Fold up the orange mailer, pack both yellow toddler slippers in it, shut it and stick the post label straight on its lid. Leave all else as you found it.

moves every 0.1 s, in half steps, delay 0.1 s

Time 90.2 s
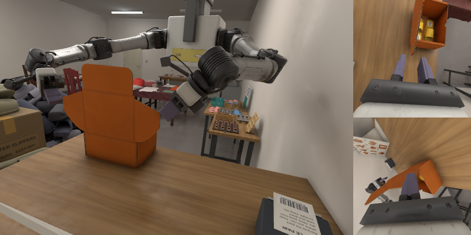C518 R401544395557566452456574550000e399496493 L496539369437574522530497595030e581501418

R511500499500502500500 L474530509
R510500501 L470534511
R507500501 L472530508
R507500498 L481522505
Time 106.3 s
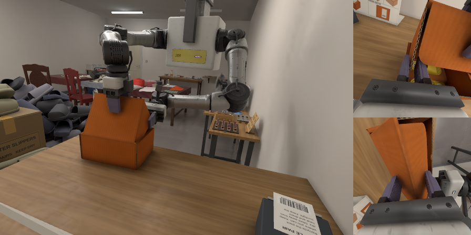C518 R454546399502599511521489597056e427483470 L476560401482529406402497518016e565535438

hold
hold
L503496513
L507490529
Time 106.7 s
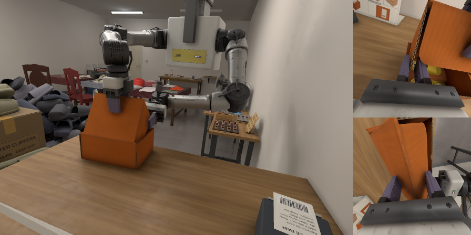C518 R454546399502599511521489597057e427483470 L476560402482529406402497518016e565535438

L513484553e508504509
L520478572e514506512
R500506503493500502500 L549476541e544498500
R502514510483500504500 L585478485e583484486
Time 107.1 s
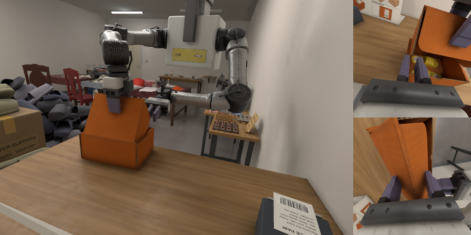C518 R454547399502600509521491597057e426483470 L482555413482529406402497518016e570536439

R503522515474500507500 L609482445498498496500e607468478
R505528519466500506500 L611484436496498492500e608460481
R503532521464500506500 L603496433492500475500e592454483
R502534523464500506500 L601510426486500452500e572452482
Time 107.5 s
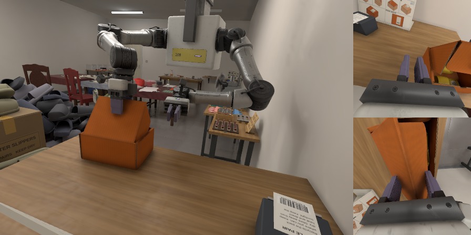C518 R454551402497599490521511597057e418482474 L502552402484528405402502518016e587531436

R502534520465500507500 L600516422483498439500e557454485
R501532517468500507500 L598518423484496435500e547456487
R504530514475498505500 L598520423486494433500e540460489
R503526513485498503500 L597520422487494434500e535464493
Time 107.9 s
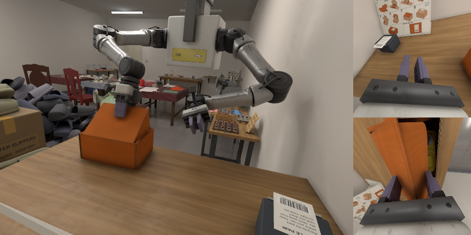C518 R455558406492593463519538591057e409484481 L526557383498519402416552512016e603518432

R503520513504500498500 L598518423490494434500e529468493
R503516513524500494500 L598518423493492434500e524470494
R502512510540500492500 L597518425496490434500e514476493
R502512510552500491500 L597518425496488434500e508480494
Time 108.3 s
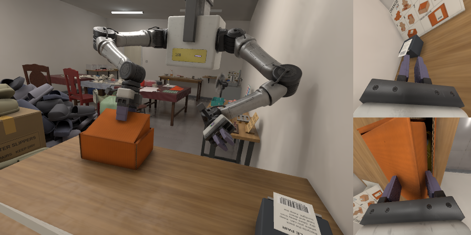C518 R456561409495597476520525595057e411485479 L547561366511510401451587504016e608512430

R501514508555500491500 L597518425499486436500e501486493
R502516507553500490500 L592518428502486439500e495492493
R503516505546500489500 L575524435501488452500e484502494
R503518505535500493500 L552534444500492469500e471514494
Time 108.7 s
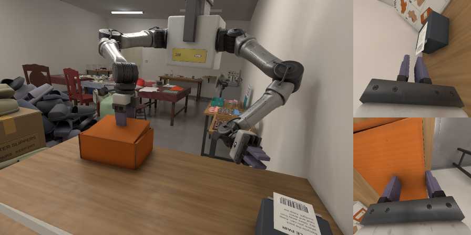C518 R456563409502599510521489597058e421489474 L566565350523501403493600500016e607510429

R502518507522500495500 L530538455500496484500
R502516504 L514538465
L501526480
R499506502 L497514495502500501500
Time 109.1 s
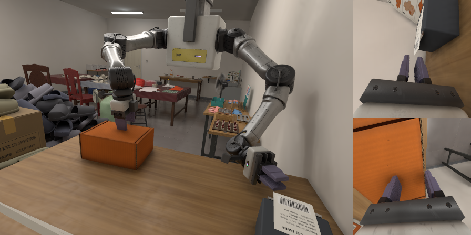C518 R456566410504598520521480596056e426492472 L571572341524499403500600499016e600515428

hold
hold
L499500502
hold
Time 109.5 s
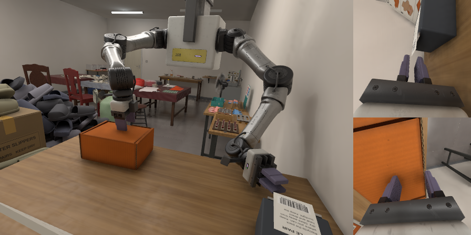C518 R456566410504598520520480596056e426492472 L571572342524500403500600500016e600515428

R499492502502500501460 L502500494500500500514
R499464502500500500460 L507500470
R487440497498500496460 L513500451
R449436486492502488500 L510498451
R429450485489502483460 L507500467
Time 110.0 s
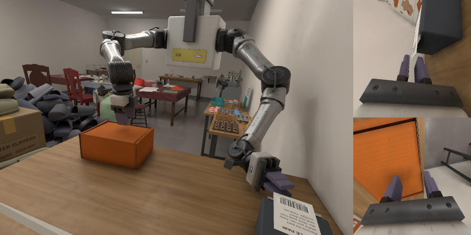C518 R454557410506598518520481596042e419487474 L573572334525500403500600500024e595516427

R451474493492502488463 L503502487
L503502497
hold
hold
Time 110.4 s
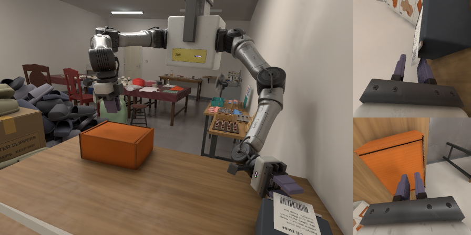C518 R446552408514598513520484597006e415486477 L574572331525500403500600500030e593517427

hold
hold
hold
hold
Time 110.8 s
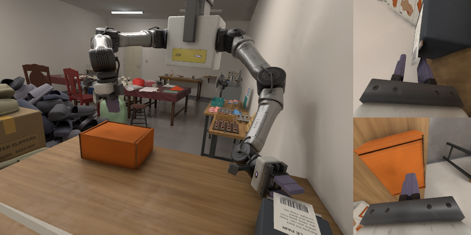C518 R446552408513598513520484597000e415486477 L573572331524500403500600500030e593517427

R452490489493500489500 L500500500500500500471
R407478480484502479500
R386472477479504475500
R396476478481504473500
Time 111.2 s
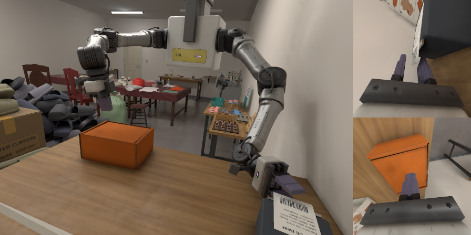C518 R433549406523597506520489597000e408486482 L573572331524500403500600500024e593517427

R412480481482504477500
R428482484486504483500
R457488490492502491500
R487498497
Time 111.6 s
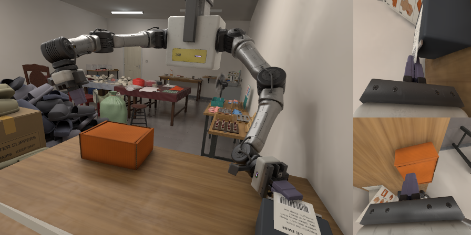C518 R416545402536593495521497598000e405488485 L574572331524500403500600500000e593517427

hold
hold
R483494496498500496500 L500476521
R467490493494500492500 L498450546
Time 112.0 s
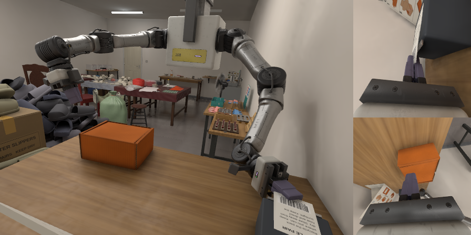C518 R414545402538592493521498598000e405488485 L573572331524500403500600500000e596515427

R475494495 L484432562e575444501
L459424567501500498500
L430434564507496498500
L409454562511494496500
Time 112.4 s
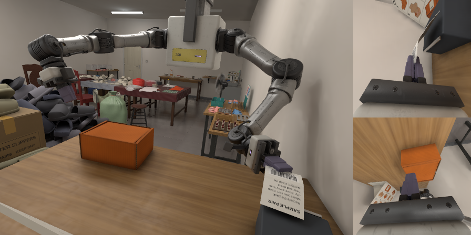C518 R410544401541591491521500598000e405488484 L569559343524501403500600501000e607507427

L394472557512494495500e456500481
L390482554512492495500e437504479
L387484554512492495500e426510479
L388486552515492494500e420514483
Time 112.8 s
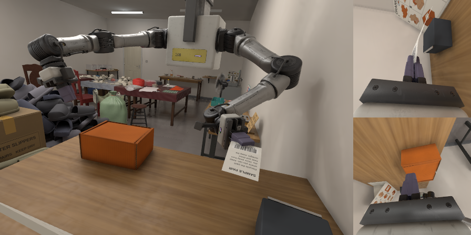C518 R410544401541591491521500598000e406488484 L545551357530509405504599511000e596506423

L390486554515492494500e416510485
L390484554514492496500
L388484552514494496500
L388486552515494494500
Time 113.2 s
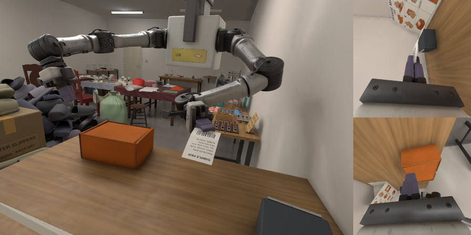C518 R410544401541591491521500598000e405488484 L524549368535517408507598521000e582508421

L391486552515494494500e395506503
L390484554515494494500e391502508
L392484551514494496500e393500515
L396488549514494496500e386468511
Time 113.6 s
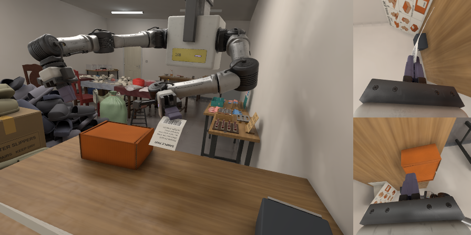C518 R410544401541591491521500598000e405488484 L497545381540527413510594534000e554510423

L395486550514494496500e376434511
L392482551514494496500e371430523
L391484552517496496500e382460542
L391484555517496496500e389486558
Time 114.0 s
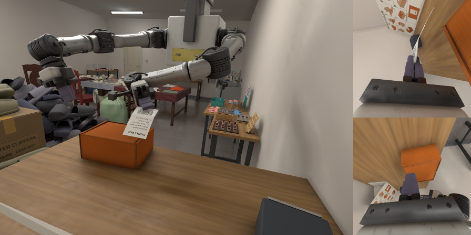C518 R410544401541591491521500598000e405488484 L475542392545534418511589543000e528498429

L399486551515496497500e401496565
L410490545514496499500e409494568
L437510531518498497500
L466530516525500495500
